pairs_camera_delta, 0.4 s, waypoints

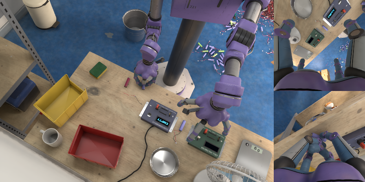R 43 -45 1379, -9 62 78, -18 76 -62, 0, tips 0 18 150, 14 1 180, 0 -23 112, -19 6 181. L 279 117 988, -5 40 91, -82 -54 19, 195, tips 0 110 179, 110 0 179, 0 -110 179, -110 0 179. Camera 1261, 5 -40 -91

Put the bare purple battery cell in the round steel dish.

R: position x=-2 y=+1 z=+1 rotation rx=+0.3 ry=+0.4 rz=+0.6 thumb thumb_x=+0 thumb_y=+5 thumb_z=-6 index index_x=-3 index_y=-1 index_z=-1 middle middle_x=+0 middle_y=-3 middle_z=+2 ring ring_x=+3 ring_y=-2 ring_z=-1 | L: position x=+0 y=+0 z=+0
